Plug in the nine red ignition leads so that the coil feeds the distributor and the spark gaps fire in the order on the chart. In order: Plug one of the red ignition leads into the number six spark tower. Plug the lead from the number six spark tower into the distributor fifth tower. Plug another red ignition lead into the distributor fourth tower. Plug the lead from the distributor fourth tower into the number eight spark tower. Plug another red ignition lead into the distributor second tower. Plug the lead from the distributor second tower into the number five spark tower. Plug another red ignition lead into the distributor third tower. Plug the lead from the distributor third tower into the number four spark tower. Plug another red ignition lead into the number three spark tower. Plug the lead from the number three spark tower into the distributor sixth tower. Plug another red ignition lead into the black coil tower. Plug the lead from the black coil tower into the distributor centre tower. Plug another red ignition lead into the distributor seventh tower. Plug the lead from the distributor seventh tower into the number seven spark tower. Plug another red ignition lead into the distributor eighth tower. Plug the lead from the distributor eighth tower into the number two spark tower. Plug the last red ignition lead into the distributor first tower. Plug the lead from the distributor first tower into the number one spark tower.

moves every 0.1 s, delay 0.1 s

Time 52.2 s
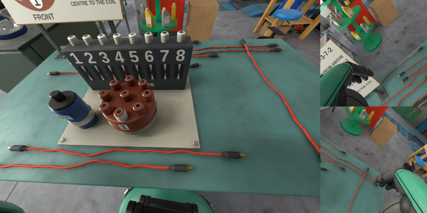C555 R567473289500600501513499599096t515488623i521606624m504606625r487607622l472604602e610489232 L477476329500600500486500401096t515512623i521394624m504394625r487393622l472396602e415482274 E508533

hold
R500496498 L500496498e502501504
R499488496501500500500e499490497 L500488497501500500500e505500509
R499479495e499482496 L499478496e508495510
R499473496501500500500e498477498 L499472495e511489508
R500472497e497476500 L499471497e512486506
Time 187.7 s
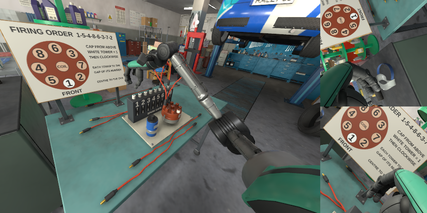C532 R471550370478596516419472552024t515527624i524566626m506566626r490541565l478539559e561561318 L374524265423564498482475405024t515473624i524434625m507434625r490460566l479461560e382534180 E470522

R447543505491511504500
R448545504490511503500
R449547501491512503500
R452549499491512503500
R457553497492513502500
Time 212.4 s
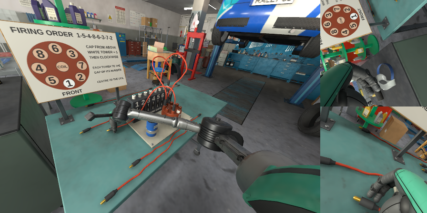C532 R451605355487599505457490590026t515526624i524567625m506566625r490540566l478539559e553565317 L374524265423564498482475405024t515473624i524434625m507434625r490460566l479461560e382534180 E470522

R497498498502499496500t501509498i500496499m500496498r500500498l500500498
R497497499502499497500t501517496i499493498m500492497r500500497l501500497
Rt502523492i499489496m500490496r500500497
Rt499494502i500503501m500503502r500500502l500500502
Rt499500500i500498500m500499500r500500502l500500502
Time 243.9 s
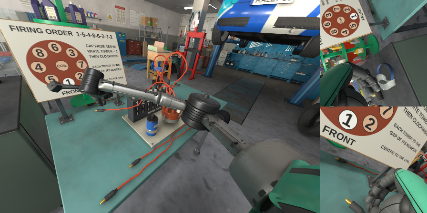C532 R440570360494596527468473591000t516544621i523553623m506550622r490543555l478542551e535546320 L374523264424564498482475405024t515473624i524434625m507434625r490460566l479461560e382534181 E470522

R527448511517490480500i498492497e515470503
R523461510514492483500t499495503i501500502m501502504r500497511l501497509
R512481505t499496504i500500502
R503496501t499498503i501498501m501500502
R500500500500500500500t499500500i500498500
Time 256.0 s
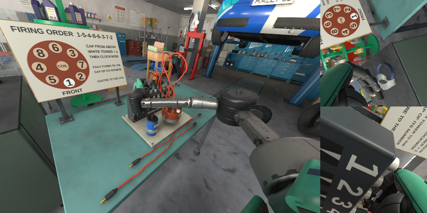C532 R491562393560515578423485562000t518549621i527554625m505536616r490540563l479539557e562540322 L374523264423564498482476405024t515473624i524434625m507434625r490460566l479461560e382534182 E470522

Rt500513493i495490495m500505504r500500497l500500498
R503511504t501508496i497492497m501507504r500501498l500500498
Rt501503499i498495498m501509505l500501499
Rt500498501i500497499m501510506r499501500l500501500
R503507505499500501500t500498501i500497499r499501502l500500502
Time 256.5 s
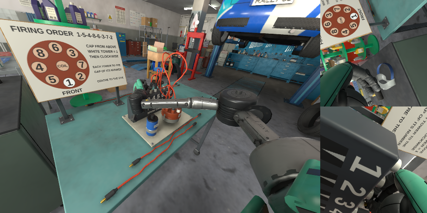C532 R491563393560515578423486562000t515549621i523555625m505539618r491541559l479540554e562540322 L374523264424564498482476405024t515473624i524434625m507434625r490460566l479461560e382534181 E470522

R504501504503500506500r500500502
R505498504506500509500r500500502e505500499
R505501503506501508500
R504505503503501505500r500500501l500500501
R503507504498500502500
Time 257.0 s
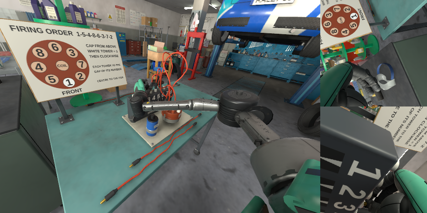C532 R492563392559515580425473560000t517549622i524556625m505541620r490541562l479540556e563541321 L374523264424564498482476405024t515473624i524434625m507434625r490460566l479461560e382534181 E470522

R503507504495500500500
hold
hold
R504504504499500500500
R504504504
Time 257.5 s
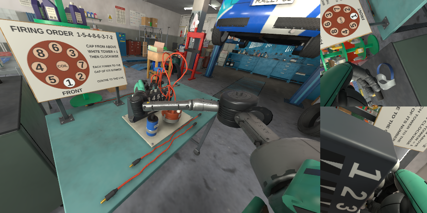C532 R492564393558518579425475561000t516549622i524557625m505541620r490541562l478540557e563541321 L374523264424564498482476405024t515473624i524434625m507434625r490460566l479461560e382534181 E470522

hold
hold
R501501501500500500500
hold
R501501502t500499500i499495499m500507504
Ri499496499
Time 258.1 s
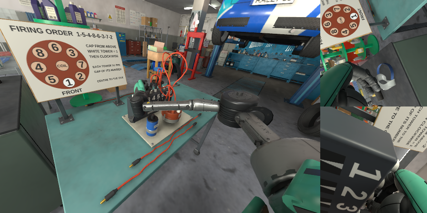C532 R492564392558518580424475560000t517549622i524557625m505541620r490541562l478540557e563541321 L374523264424564498482475405024t515473624i524434625m507434625r490460566l479461560e382534181 E470522

Rt500498500
R501499501497500498500t499496501i500498499m500507504r500500499l501500499
R500495499493498495500m500507504
R499492498491497493500t499495502i500499500m500507504
R497490497491497493500t499490502i500503500m500512504r500500501l500500501
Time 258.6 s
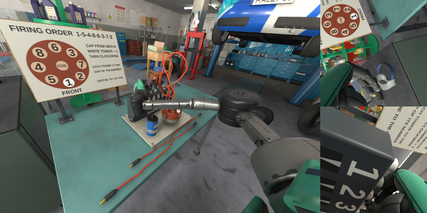C532 R491563392558520579423480561000t517547622i524556625m505544622r490541562l479540556e564540320 L374523264424564498482475405024t515473624i524434625m507434625r490460566l479461560e382534181 E470522

R496491496491497493500t499483502i500508500m500519503r500500502l500499502
R496491496491497493500t498482502i500510500m500518502r500500504l500499503
R497493498492498495500m501514500r500500502
R498495499496499498500m501506500r500500502l500500502
Rm501501500
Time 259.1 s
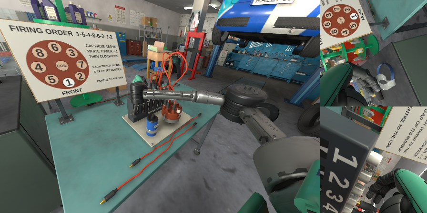C532 R490559390556526579419499558022t515529624i524565626m505565625r490541565l479539559e564536320 L374523264423564498482475405024t515473624i524434625m507434625r490460566l479461560e382534181 E470522

hold
hold
R501501504498500496500
R502502508497499493500
R503501509497499495500
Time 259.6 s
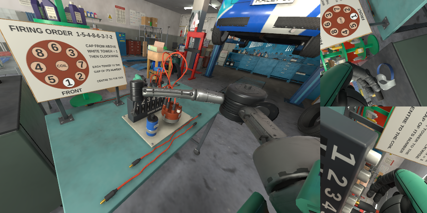C532 R490559391557526578419504558025t515527624i524567626m506566625r490541566l479539560e564536320 L374523264423564498482475405024t515473624i524434625m507434625r490460566l479461560e382534181 E470522

R505500508499500498500t500502500i499499500
R505499506t500506499i499497499m500498499r500500499l500500499
R504500505t500501500i500499500m500499500r500500501l501500500
Rt499500500i500499500
Rt500499500r500500501
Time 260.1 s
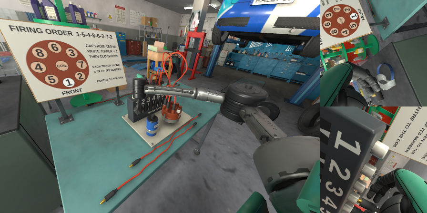C532 R492559395558525578419508558020t515530624i524565625m506565625r490540566l479539559e564535320 L374523264423564498482475405024t515473624i524434625m507434625r490460566l479461560e382534181 E470522

hold
Rt500504500i500495500m500495500
hold
Rt500504500i500495500m500495500
Rt500504500i500494500m500495500
Rt500499500i500499500m500495500
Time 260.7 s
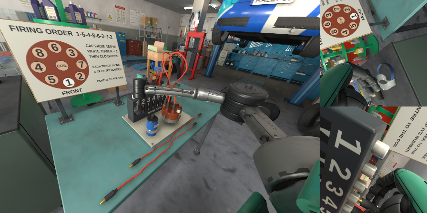C532 R492559395558525578419508558013t515532624i524560626m506560626r490541566l479539560e564536320 L374523264423564498482475405024t515473624i524434625m507434625r490460566l479461560e382534181 E470522

Rt500505499i499497499m500498499r500500499
Rt501516495i498493497m500495497r500500497l500500498
Rt503526490i498489495m499491494l500500497
Rt503525489i498488495m499489494r500500497
Rt503525490i498487495m499488494r500500497l501500497
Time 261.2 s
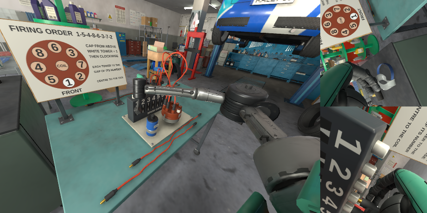C532 R492559395558525578419508558010t515534624i523559625m506559625r490540564l479539558e564536320 L374523264423564498482475405024t515473624i524434625m507434625r490460566l479461560e382534181 E470522

hold
Rr500500497l501501498
Rr500500497l500500498
R501501500501500503500t504534484i497482493m499484492l500500498
R503504500503500507500t504536482i497481492m499483491r499501497l500500498e506501499
R504506500503500509500m499482491l500501498
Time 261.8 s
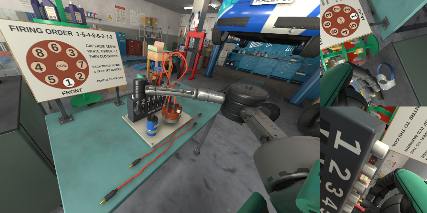C532 R492559395557525578419506558009t515535624i524558625m506559625r491540559l479539554e565536320 L374523264424564498482475405024t515473624i524434625m507434625r490460566l479461560e382534181 E470522

R503508500501500508500t506536482i496481492
R503510501499500507500
R503510502498500506500r500501499l500501499
R503511502497500505500
R503512502497500505500
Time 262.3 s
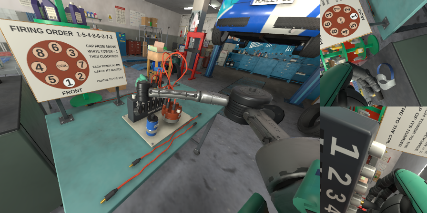C532 R492561395553531579418492557008t511535624i523558625m501558625r490542557l478541551e568537320 L374523264424564498482476405024t515473624i524434625m507434625r490460566l479461560e382534181 E470522

R503513502498500504500t510536481i497481491m504481490r500501499
hold
R503512502498501500500t510535482m503481490r500501499l500501500
hold
hold
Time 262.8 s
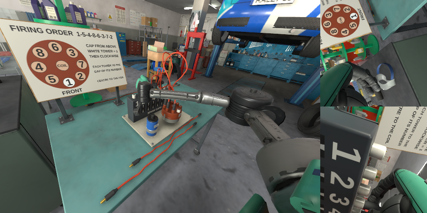C532 R493562395551535579419489558008t508536623i518558625m507559625r490543556l478542551e569538320 L374523264424564498482476405024t515473624i524434625m507434625r490460566l479461560e382534181 E470522

R502505502499500495500
R501503502500500491500
R501501502501500490500
R500499502501500491500
R500498502501501494500
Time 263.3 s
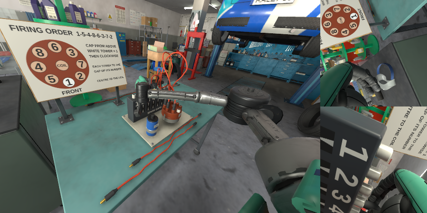C532 R492562395554528579418497557009t509535623i517558625m505559625r490543556l478542551e567537320 L374523264424564498482475405024t515473624i524434625m507434625r490460566l479461560e382534181 E470522

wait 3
R501497501
hold
hold
Rt505520493i503489496m500490496
Rt499500500i500499500m500499500
Rt500499500i499501500m500501500
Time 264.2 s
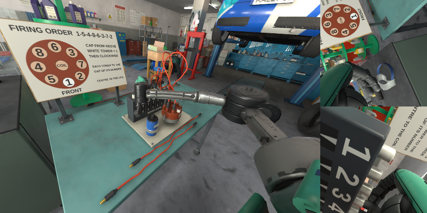C532 R492562395556526579418500558010t510534623i519559625m506559626r490543556l478542551e566537320 L374523264423564498482475405024t515473624i524434625m507434625r490460566l479461560e382534181 E470522

Rt500499500i498501500m499501500
R501498501t500499499i499502499m500502499
Rt500498500i499503500m500503500r500500501
Rt500496500m500504500
Ri500501500m500503500l500500501
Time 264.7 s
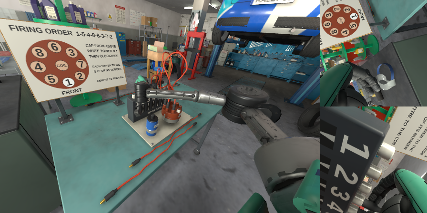C532 R492561395556526579419500558016t510531624i517562625m505562625r490543556l478542551e566537320 L374523264423564498482475405024t515473624i524434625m507434625r490460566l479461560e382534181 E470522

R496497494t502498500i502501500r500500503l501498503
R488493484500499501500t503500500i503502500m501501500r500498506l501497504
R478486470498499503500t504500501i504502501r500499504l500499504e488493502
R468481457496499506500l500499502e483488502
R463480449494498509500t502499500i503502500m500502500r500498503l500500502
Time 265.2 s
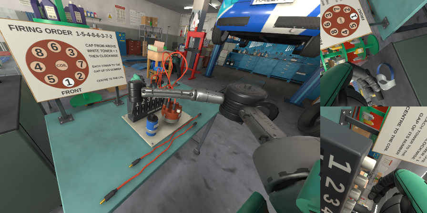C532 R487558388555528579418499557021t513529624i520564625m506565625r490541561l478540555e564536320 L374523264423564498482475405024t515473624i524434625m507434625r490460566l479461560e382534180 E470522

R462485445492498512500t501499500r500498504
R464492443489498513500m500501500l500500502
R465497443487497514500i501501500r500500502e475499501
R466500443486497514500r500501501l500500502e474499500
R467503442485497514500l501500501e475504500
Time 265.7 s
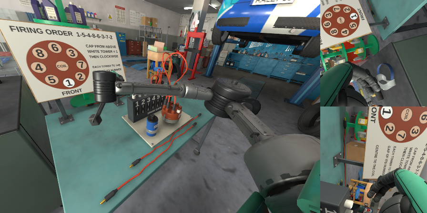C532 R466554357540554574416489554024t515527624i523566625m506566625r490540565l478540558e552533321 L374524264424564498482475405024t515473624i524434625m507434625r490460566l479461560e382534180 E470522

R469505441484497514500l501500501e474508499
R471508441483497514500e474510498
R472508441482497514500l500499501e473511496
R473509441481498514500e473513495
R474509441481498513500
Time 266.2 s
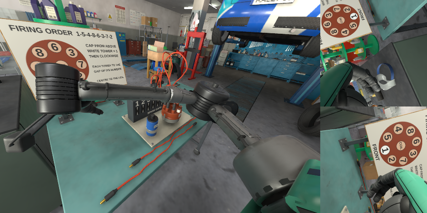C532 R449558325519581555417483553024t515527624i524566625m506566625r490540566l479539559e538537321 L374523264423564498482475405024t515473624i524434625m507434625r490460566l479461560e382534181 E470522

R475510440482498512500
R479508448484499510500
R486505462488500507500
R492502478492500504500
R497501490
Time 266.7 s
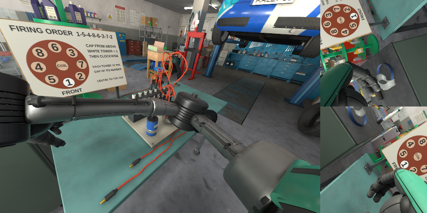C532 R437563298502595531419484556024t515527624i524566625m506566625r490540566l478539560e525545317 L374523264424564498482475405024t515473624i524434625m507434625r490460566l479461560e382534181 E470522

hold
hold
hold
B500497500
B498490500
B496479501
